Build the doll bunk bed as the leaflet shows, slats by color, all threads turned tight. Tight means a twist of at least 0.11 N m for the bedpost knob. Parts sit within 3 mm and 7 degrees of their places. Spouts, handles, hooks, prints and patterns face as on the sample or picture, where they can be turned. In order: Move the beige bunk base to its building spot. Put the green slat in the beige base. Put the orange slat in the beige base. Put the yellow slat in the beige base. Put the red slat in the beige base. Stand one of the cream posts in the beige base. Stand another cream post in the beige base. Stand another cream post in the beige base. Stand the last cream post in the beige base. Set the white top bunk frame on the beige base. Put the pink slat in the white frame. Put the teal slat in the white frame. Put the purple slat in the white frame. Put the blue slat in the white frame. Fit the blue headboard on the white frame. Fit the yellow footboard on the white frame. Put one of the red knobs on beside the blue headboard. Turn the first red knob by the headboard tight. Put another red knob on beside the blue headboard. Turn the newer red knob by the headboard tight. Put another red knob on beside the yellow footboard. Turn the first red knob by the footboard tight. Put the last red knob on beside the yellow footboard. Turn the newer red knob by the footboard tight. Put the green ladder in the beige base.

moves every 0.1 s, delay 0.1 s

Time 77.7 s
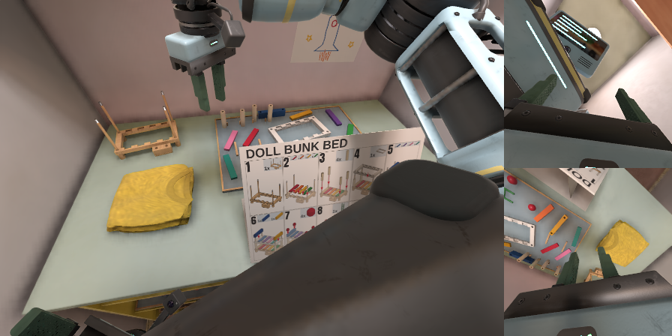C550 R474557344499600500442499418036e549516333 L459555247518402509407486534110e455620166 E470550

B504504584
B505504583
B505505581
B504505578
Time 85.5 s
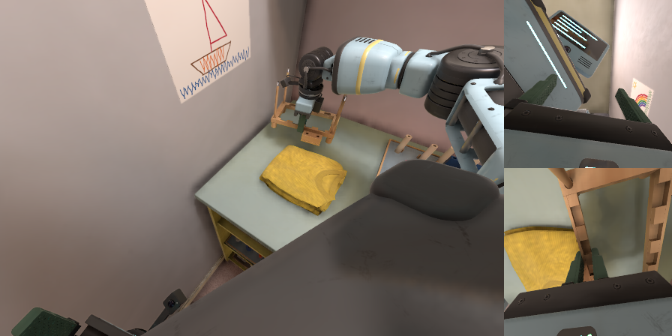C549 R532611387500600501542499591016e584539332 L459555247518402509407486534110e455620166 E470550

R462499471
R474499480
R486498490
hold
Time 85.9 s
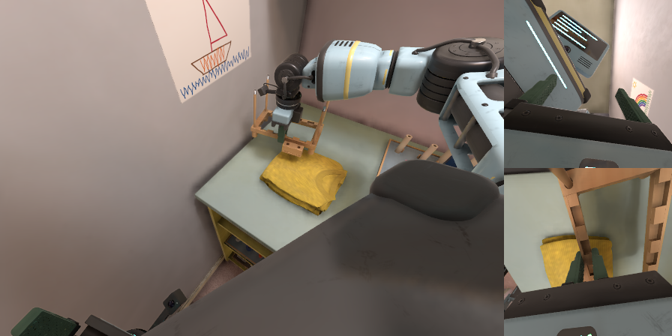C549 R518610376500600501541499591016e580537334 L459555247518402509407486534110e455620166 E470550

hold
hold
B500500499
B497498493
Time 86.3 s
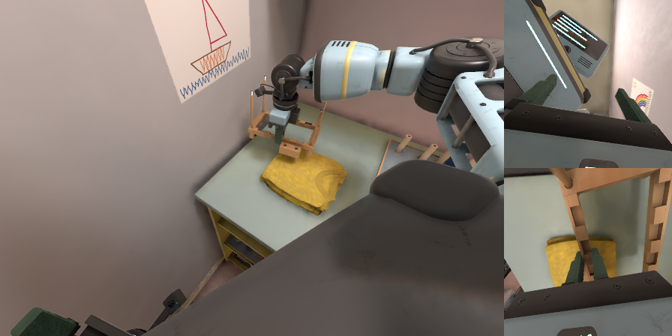C549 R517610375500600501541500591016e580537334 L459555247518402509407486534110e455620166 E470550

B490494480
B483490466
B477486453
B471483442
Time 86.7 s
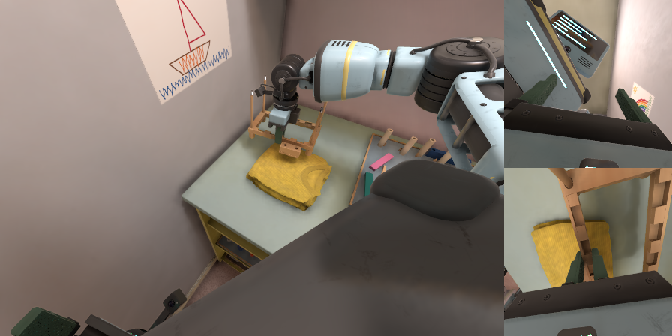C550 R517610375500600501542499591016e580537334 L460555247518402509407486534110e455620166 E470550

B467481434
B465481429
B463480426
B463480426
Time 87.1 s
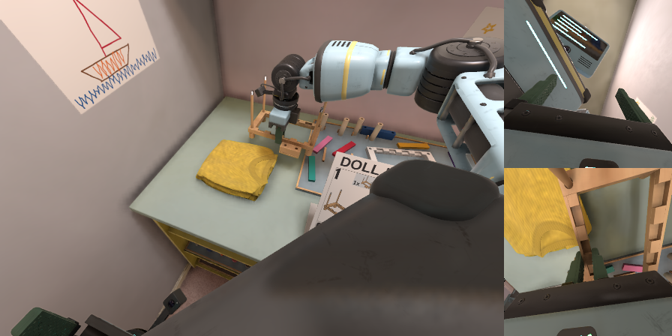C550 R517610375500600501542500591016e580537334 L459555247518402509407486534110e455620166 E470550

B465481430
B469483436
B473485445
B479487455
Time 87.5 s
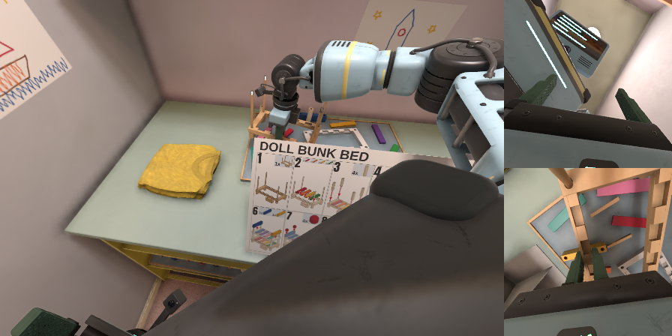C549 R517610376499600501541500591016e579537334 L459555247518402509407486534110e454620166 E470550

B485491468
B492495482
hold
hold
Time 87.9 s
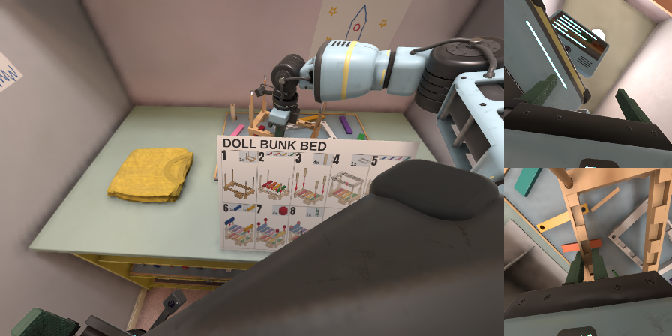C549 R517610376499600501541500591016e579537334 L459555247518402509407486533110e454620166 E470550

hold
hold
hold
hold
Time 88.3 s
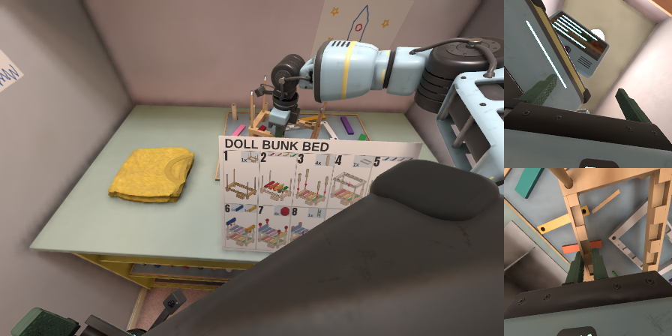C549 R517610376500600501541500591016e580537334 L459555247518402509407486534110e455620166 E470550

hold
R499486500
R497470500
R489456499500499500500
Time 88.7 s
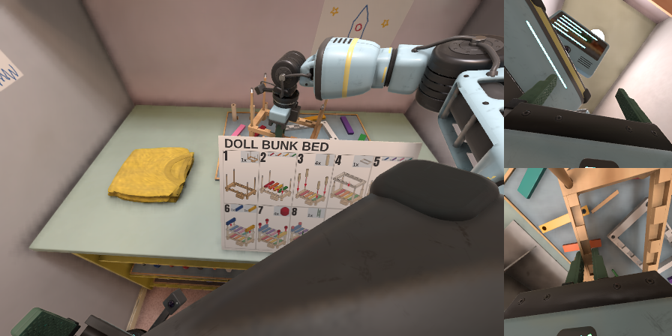C549 R517604376500600501542499591016e580535333 L459555247518402509407486534110e455620166 E470550

R478452498500498500500
R460459499500497500500
R445472499500496499500
R436488498500495499500e441491507
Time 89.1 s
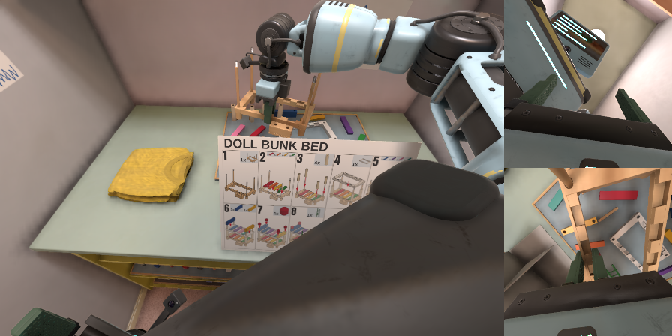C549 R501587375500600500538500593016e567529336 L459555247518402509407486534110e455620166 E470550

R434498497501495500500
R434503496501495500500
R434505495501495500500
R434505490501495501500
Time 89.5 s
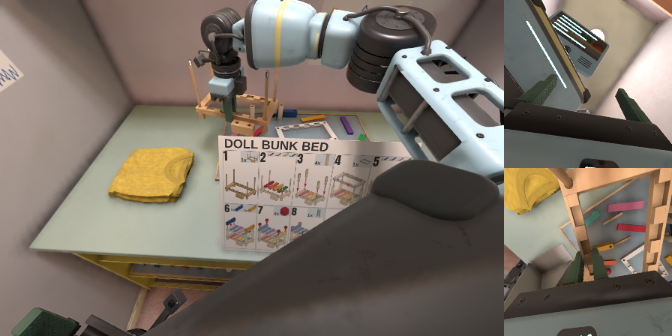C549 R472588373500600500531500595016e539530335 L459555247518402509407486534110e455620166 E470550

R436505483501494501500
R440504474501494500500
R444505466501494500500
R451505457501494500500
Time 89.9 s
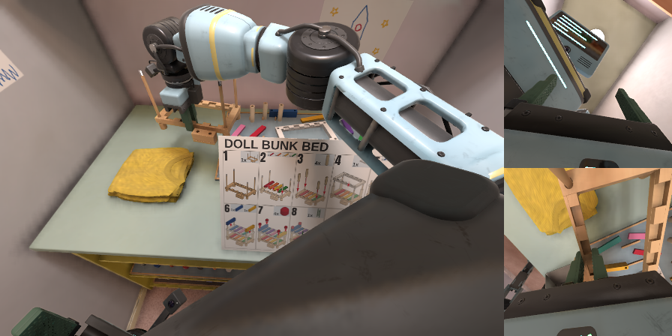C549 R446590363500600501522499598016e515533327 L459555247518402509407486534110e455620166 E470550

R458505450501494500500
R466505444500495500500
R472505441500495500500
R477504438500495500500e487494490
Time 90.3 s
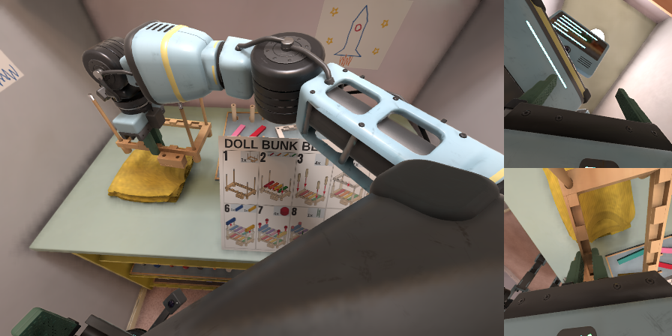C549 R430592339500600502514498599016e505533321 L459555247518402509407486534110e455620166 E470550

R480504437500495500500e487494489
R482508437500495500500e484498487
R483515440500495500500
R485529448500496500500
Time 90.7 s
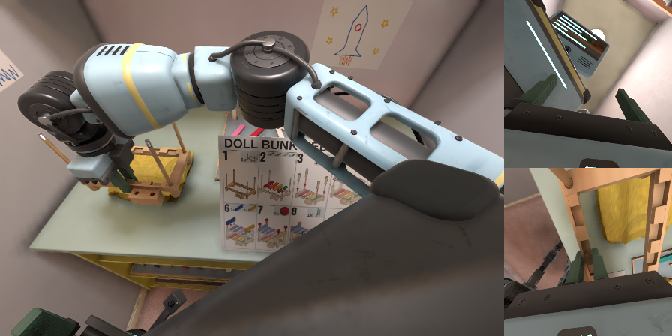C549 R422596312500600502507498600016e498532315 L459555247518402509407486534110e455620166 E470550

R488543458500497500500
R492555474500498500500
R496558488
R499549497500499500500
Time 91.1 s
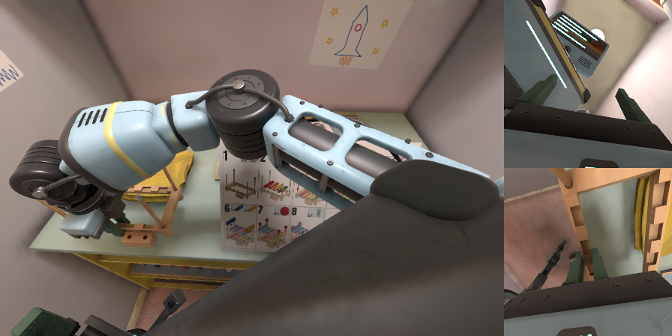C549 R419619300500600502504498600016e492545309 L459555247518402509407486534110e455620166 E470550

R500534499
R500517501
hold
hold
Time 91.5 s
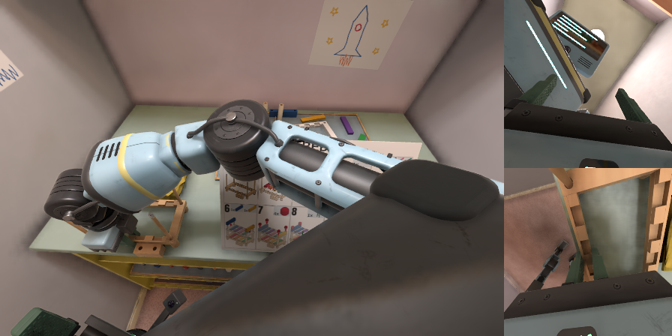C549 R418628299500600501503499600016e491550308 L459555247518402509407486534110e455620166 E470550

hold
R500499500
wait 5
R500500500
R500502500
R500504500
R500504500
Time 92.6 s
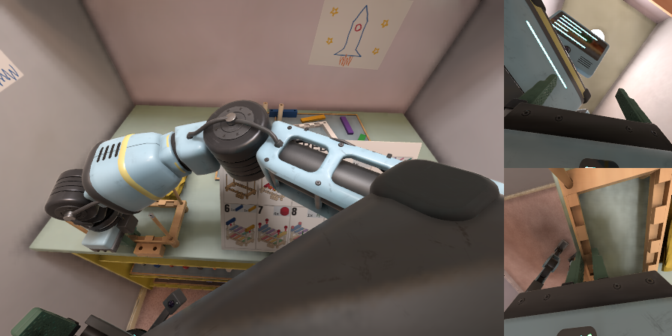C549 R418629299500600501503499600016e491551307 L459555247518402509407486534110e455620166 E470550

R500503500
R500499500
hold
hold
hold
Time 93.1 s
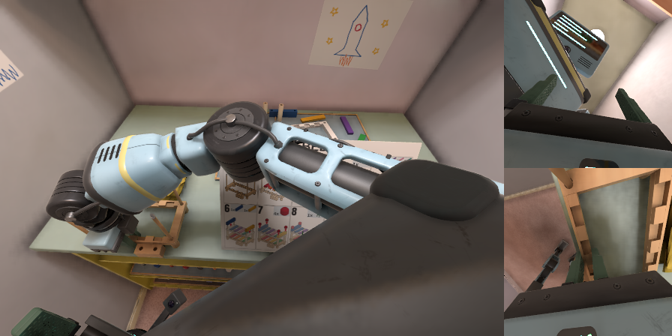C549 R418629299500600502503498600016e491551307 L459555247518402509407486534110e455620166 E470550

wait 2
R500500500500500500510
R500500500500500501508
hold
R500500500500500500500
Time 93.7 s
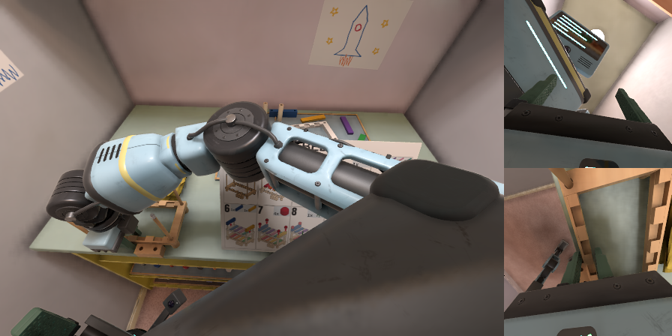C549 R418629299499600501503499600024e492551308 L459555247518402509407486534110e455620166 E470550

hold
hold
R500486500
R500469500
